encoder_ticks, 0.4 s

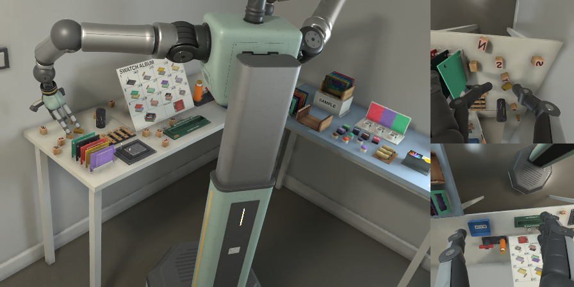R joints 137 45 -126 131 -69 23 50, 409 -219 366, 0 0 -100, -50 86 0, 126, tips 0 -75 145, 23 74 147, 0 74 147, -23 74 147. L joints 34 95 -68 87 -46 17 -62, 364 621 122, 18 -18 -97, 85 52 7, 35, tips 0 27 144, 23 -103 129, 0 -25 146, -23 -103 129. Torso joints 856. Base. Camera -1231 642 1074, 77 -35 -54, -32 -94 15
3604,2557,616,3541,1265,2315,2622,126,0,-75,145,23,74,147,0,74,147,-23,74,147,2434,3131,1270,3042,1528,2238,1342,35,0,27,144,23,-103,129,0,-25,146,-23,-103,129,856,0,0,2048

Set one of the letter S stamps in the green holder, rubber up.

3604,2557,616,3541,1265,2315,2622,126,0,-75,145,23,74,147,0,74,147,-23,74,147,2425,3091,1337,3038,1416,2145,887,35,0,28,144,23,-103,129,0,-25,146,-23,-102,129,856,0,0,2048
